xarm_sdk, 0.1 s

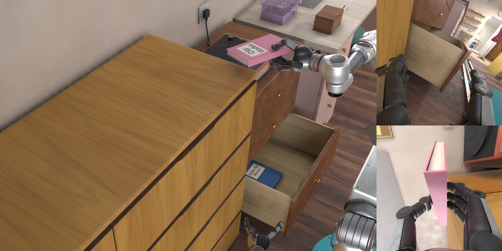R 541 -62 977, 99 -13 -11, -10 2 -99, 17, tips 0 -14 142, 23 21 146, 0 20 146, -23 20 146. L 433 59 207, 25 -97 -7, -91 -25 33, 126, tips 0 76 145, 23 -74 147, 0 -74 147, -23 -74 147. Base. Camera 46 1255 1796, 42 -64 -65, -84 -55 0
right.set_servo_cartesian([540.7, -62.2, 977.1, -96.1, 0.2, -97.7])
right.set_gripper_position(113)
right.move_thumb(0.0, -14.0, 141.9)
right.move_index(23.0, 20.6, 146.2)
right.move_middle(0.0, 20.4, 146.4)
right.move_ring(-23.0, 20.3, 146.5)
left.set_servo_cartesian([433.5, 59.4, 206.9, 101.9, -70.1, 3.0])
left.set_gripper_position(850)
left.move_thumb(0.0, 75.7, 144.9)
left.move_index(23.0, -74.1, 146.5)
left.move_middle(0.0, -74.1, 146.5)
left.move_ring(-23.0, -74.1, 146.5)
base.move(0.0, 0.0, 0.0)

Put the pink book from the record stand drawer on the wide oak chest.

right.set_servo_cartesian([549.1, -15.8, 972.6, -93.3, -0.1, -94.7])
right.set_gripper_position(12)
right.move_thumb(0.0, 5.0, 131.0)
right.move_index(23.0, 9.2, 142.4)
right.move_middle(0.0, 8.7, 142.3)
right.move_ring(-23.0, 9.1, 142.1)
left.set_servo_cartesian([433.3, 59.4, 207.2, 101.9, -70.2, 3.1])
